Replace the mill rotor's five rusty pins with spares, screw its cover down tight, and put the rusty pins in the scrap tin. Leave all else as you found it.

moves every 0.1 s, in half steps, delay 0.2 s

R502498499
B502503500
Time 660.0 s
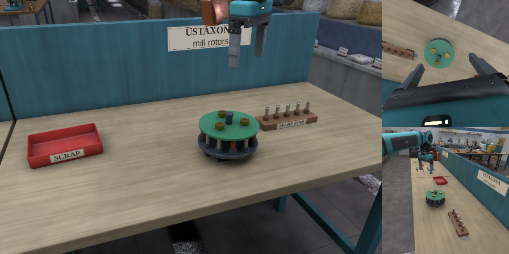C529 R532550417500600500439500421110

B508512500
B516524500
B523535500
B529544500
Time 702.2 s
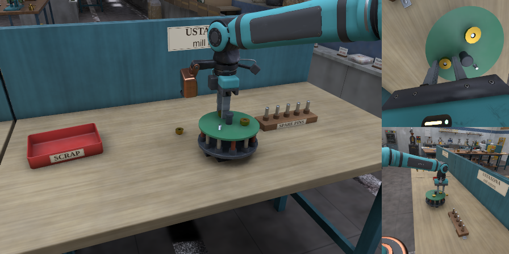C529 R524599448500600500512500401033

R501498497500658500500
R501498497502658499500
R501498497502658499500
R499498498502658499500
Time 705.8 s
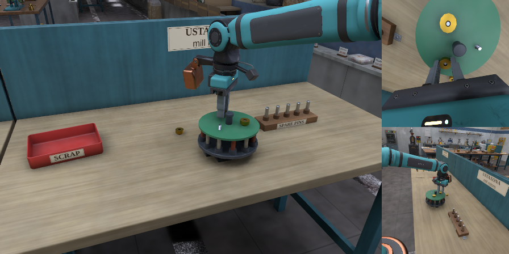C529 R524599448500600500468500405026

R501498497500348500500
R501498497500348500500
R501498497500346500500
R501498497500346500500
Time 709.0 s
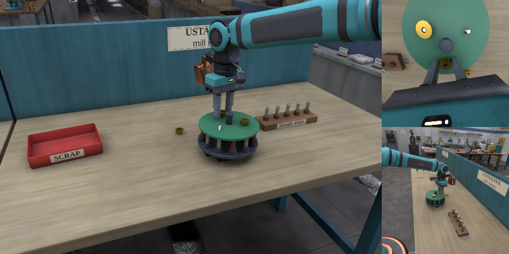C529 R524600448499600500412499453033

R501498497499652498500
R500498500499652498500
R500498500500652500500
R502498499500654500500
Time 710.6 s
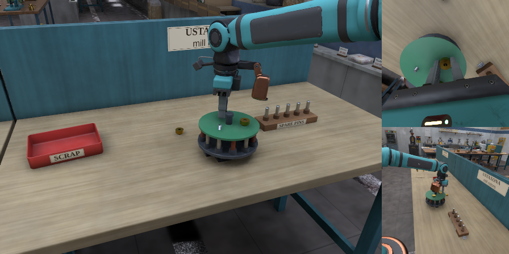C529 R524600448500600500515500599025

R501496497500348500500
R501496497500348500500
R501496497500346500500
R501496497500346500500
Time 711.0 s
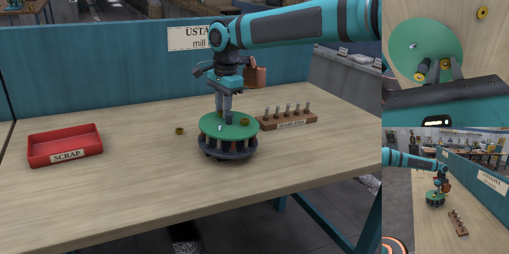C529 R524600448500600500439500579025

R501496497500346500500
R501496497500346500500
R501496497500348500500
R501496497500348500500
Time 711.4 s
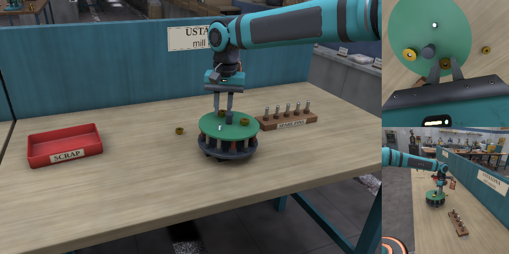C529 R524600448500600500400500510025

R501496497500348500500
R501496497500346500500
R501496497500346500500
R501496497500346500500
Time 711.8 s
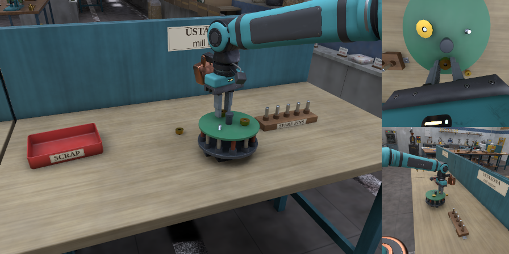C529 R524600448500600500424500435025

R501496497500346500500
R501496497500346500500
R501496497500348500500
R501496497500348500500
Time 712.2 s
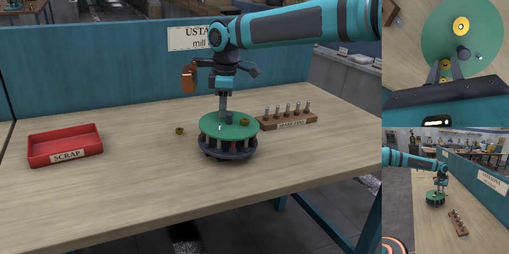C529 R524600448500600500496500400025

R501496497500348500500
R501496497500346500500
R501496497500346500500
R501496497500346500500
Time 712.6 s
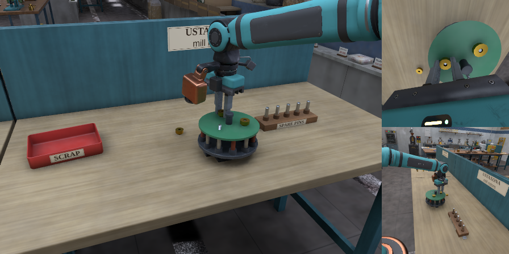C529 R524599448500600500570500428025

R501496497500346500500
R501496497500352500510
R501496497500420500508
R501498497500510500500
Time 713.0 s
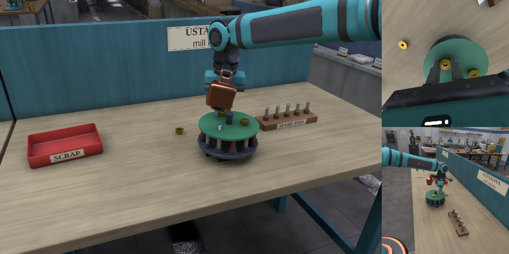C529 R524599448500600500600500502025

R501498497500590500500
R500500500500632500500
R502498499500648500500
R502498499500652500500
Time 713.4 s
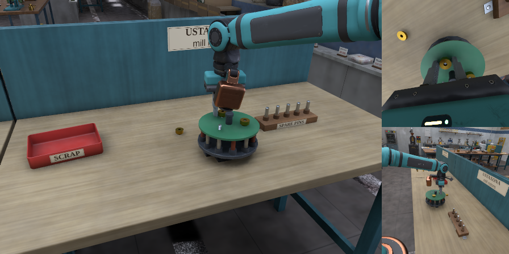C529 R524599448500600500600500502033

R501498497500652500500
R501498497500652500500
R501498497500652500500
R501498497500654500500
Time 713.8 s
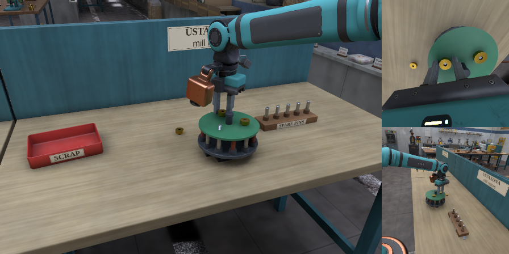C529 R524599448500600500571500430033

R501498497501654502500
R501498497501654502500
R502498499500654500500
R502498499500652500500
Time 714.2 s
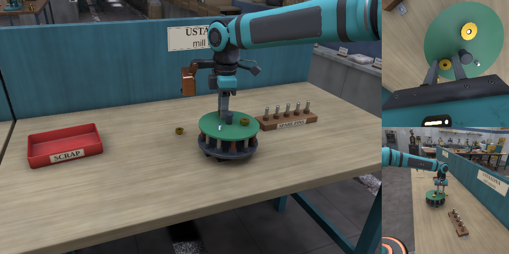C529 R524600448500600500498500400033

R500498500500652500500
R499498498500652500500
R501496497500654500500
R501498497500654500500
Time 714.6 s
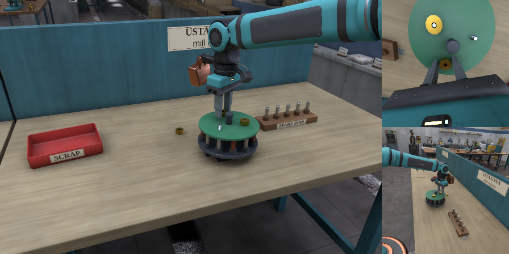C529 R524600448500600500426499433033

R501498497499654498500
R501498497499652498500
R499498498499652498500
R502498499500652500500
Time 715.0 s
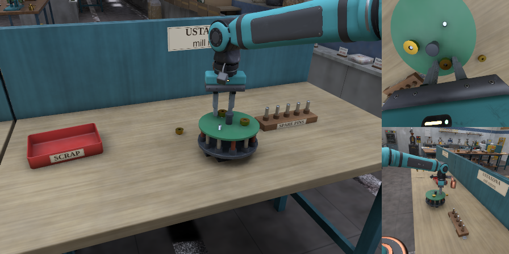C529 R524600448499600500400499508033

R502498499500654500500
R502498499500654500500
R501498497499654498500
R499498498499652498500
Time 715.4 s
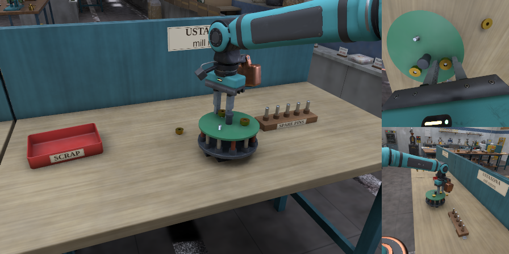C529 R524600448499600500437500578033

R499498498499652498500
R499498498500652500500
R501498497500640500500
R501498497500600500500
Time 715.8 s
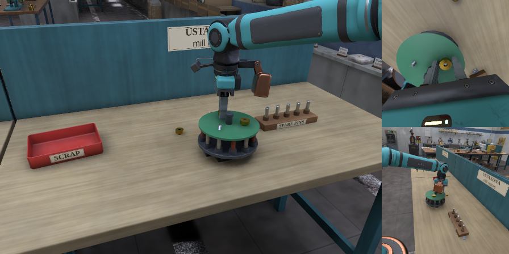C529 R524600448500600500503500600033

hold
hold
R502496499
hold
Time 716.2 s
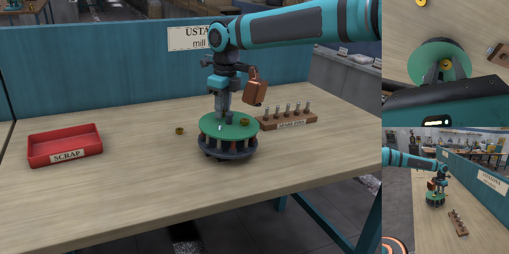C529 R524600448500600500561500579033

hold
hold
R501498497500456500467
R501498497500410500500
R501498497500370500500
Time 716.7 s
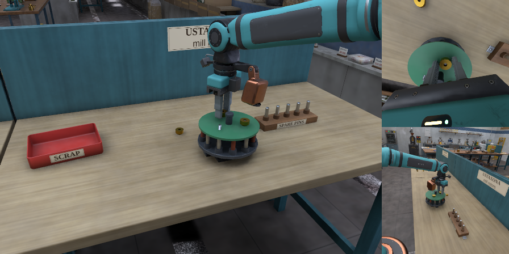C529 R524600448500600500562500578033

R501498497500354500500
R501498497500348500500
R501498497500346500500
R501498497500346500500
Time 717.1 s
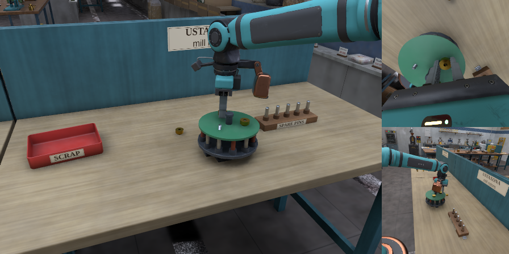C529 R524600448500600500504500600025

R501498497500346500500
R501498497501348502500
R501498497501348502500
R501498497501348502500
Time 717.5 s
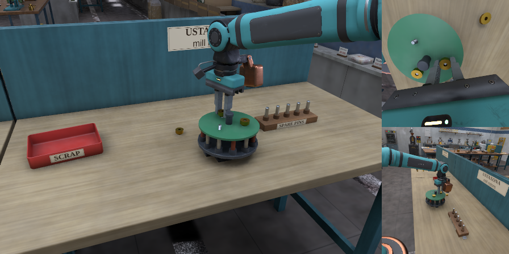C529 R524599448500600500429500571025

R501498497500346500500
R501498497500346500500
R501498497500346500500
R501498497500346500500
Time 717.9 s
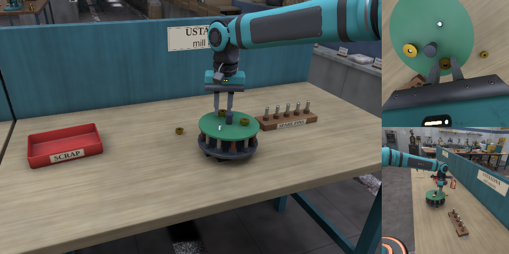C529 R524599448500600500400500498025

R501498497500346500500
R501498497500348500500
R501498497500348500500
R501498497500348500500
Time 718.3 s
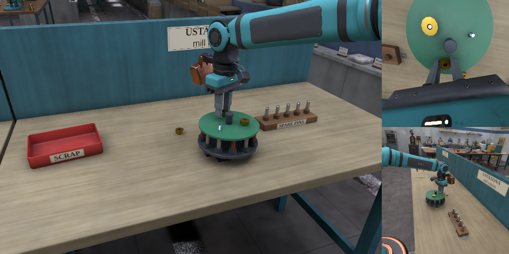C529 R524599448500600500433500425025

R501498497500346500500
R501498497500346500500
R501498497500346500500
R501498497500346500500
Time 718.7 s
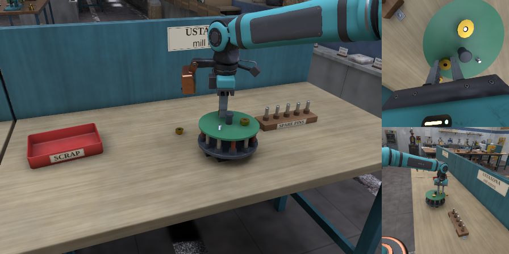C529 R524599448500600500508500400025

R501498497500348500500
R501498497500348500500
R501498497500348500500
R501498497500346500500
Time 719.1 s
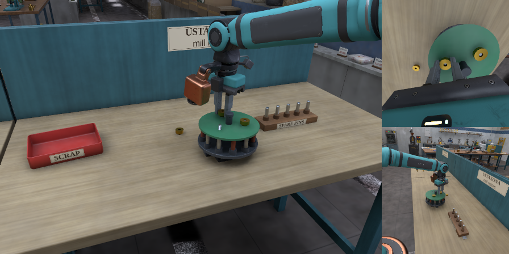C529 R524599448500600500578500438025

R501498497500346500500
R501498497500388500510
R501498497500472500508
R501498497500558500500
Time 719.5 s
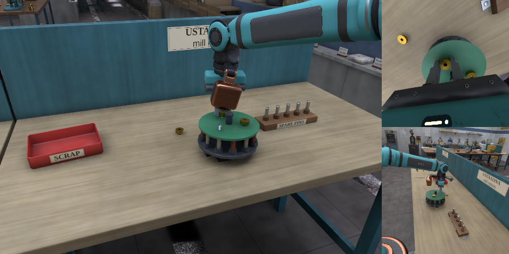C529 R524599448500600500599500514025

R501498497500618500500
R501498497500644500500
R502498499500652500500
R502498499500654500500
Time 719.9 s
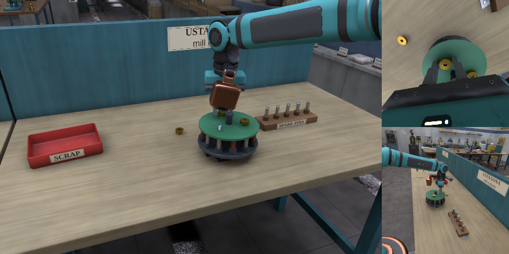C529 R524599448500600500600500491035

R502498499500654500500
R501498497500652500500
R501498497500652500500
R499498498501652502500
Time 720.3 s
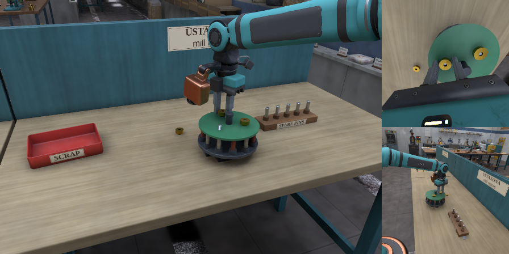C529 R524599448500600500570500428033

R499498498501654502500
R501498497500654500500
R501498497500654500500
R502498499500652500500
